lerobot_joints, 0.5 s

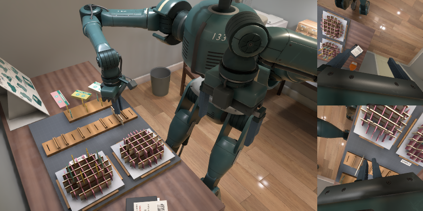R joints 93 48 -98 119 -88 81 -49, 383 -156 145, -3 7 -100, 87 49 1, 12. L joints 132 58 -104 103 -63 106 -133, 395 284 382, 0 0 -100, 0 100 0, 110. Torso joints 393. Base. Camera 778 477 771, -53 -56 -64, -73 69 0
{"right_j1.pos": 92.7, "right_j2.pos": 48.0, "right_j3.pos": -97.9, "right_j4.pos": 118.8, "right_j5.pos": -88.2, "right_j6.pos": 80.8, "right_j7.pos": -49.3, "right_grip.pos": 11, "left_j1.pos": 132.4, "left_j2.pos": 57.7, "left_j3.pos": -103.8, "left_j4.pos": 103.4, "left_j5.pos": -62.7, "left_j6.pos": 106.4, "left_j7.pos": -132.8, "left_grip.pos": 100, "t1.pos": 392.5, "forward.pos": 0.0, "left.pos": 0.0, "turn_left.pos": 0.0}

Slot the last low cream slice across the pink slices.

{"right_j1.pos": 91.3, "right_j2.pos": 66.0, "right_j3.pos": -98.7, "right_j4.pos": 126.8, "right_j5.pos": -91.6, "right_j6.pos": 79.8, "right_j7.pos": -36.9, "right_grip.pos": 11, "left_j1.pos": 132.5, "left_j2.pos": 57.6, "left_j3.pos": -103.7, "left_j4.pos": 103.4, "left_j5.pos": -62.7, "left_j6.pos": 106.5, "left_j7.pos": -132.9, "left_grip.pos": 100, "t1.pos": 392.3, "forward.pos": -0.1, "left.pos": -0.1, "turn_left.pos": 0.0}
